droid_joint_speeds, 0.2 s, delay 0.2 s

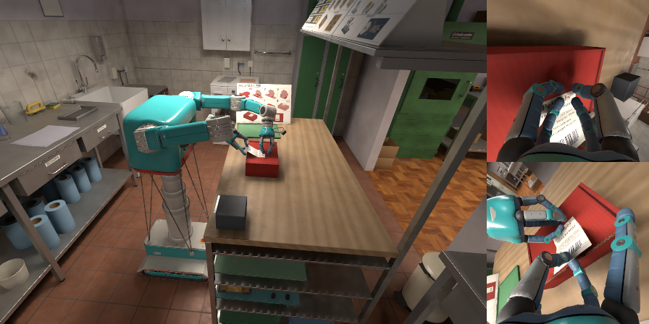R joints 105 30 -88 126 45 -98 -61, 444 -26 120, 83 2 -56, -56 -1 -83, 0, tips 0 -2 121, 86 0 117, 0 9 121, -83 0 118. L joints 88 28 -64 68 -76 68 11, 551 -33 98, 2 -56 -83, 72 -56 40, 20, tips 0 16 123, 17 0 123, 0 -17 123, -16 0 123. Torso joints 374. Base. Camera 507 -1117 688, -6 85 -52, 100 8 3

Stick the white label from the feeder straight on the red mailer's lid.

[0.10, -0.04, -0.04, 0.02, -0.16, -0.14, 0.08, 1.00, 0.000, 0.000, 0.000, -0.005, 0.000, 0.002, 0.000, 0.000, 0.000, 0.005, 0.000, 0.002, 0.10, 0.10, 0.10, -0.15, 0.14, 0.22, -0.17, 0.82, 0.000, 0.000, 0.000, -0.021, 0.000, -0.008, 0.000, 0.015, -0.003, 0.000, 0.000, 0.000, 0.001, 0.000, 0.000, 0.00]
